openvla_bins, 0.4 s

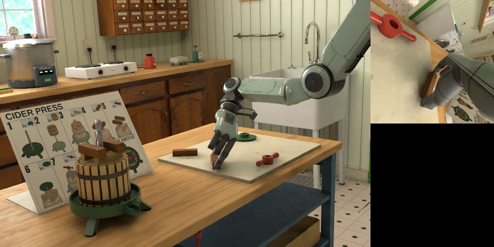R 102 120 1450, -42 89 19, 3 22 -98, 58, tips 19 2 149, 19 106 150, 8 53 77, -13 50 69. Base. Camera 482, -5 -97 -23

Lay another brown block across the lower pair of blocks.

117 89 105 130 139 131 96 128 128 128 128 128 128 128 129 127 128 129 128 128 128 128
